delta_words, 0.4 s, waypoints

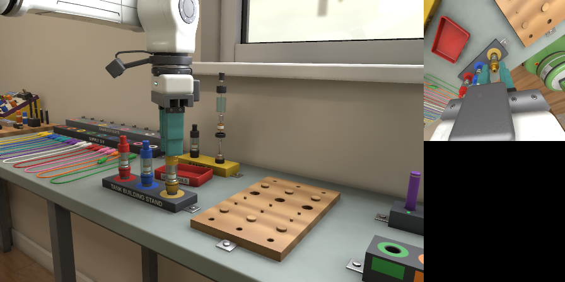R -68 140 557, 0 100 -1, 37 -1 -93, 25. Base. Camera 246, 0 23 97, 100 -2 0

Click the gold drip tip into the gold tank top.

R up 47 near 1 tipaway 0 open 35 B500500500
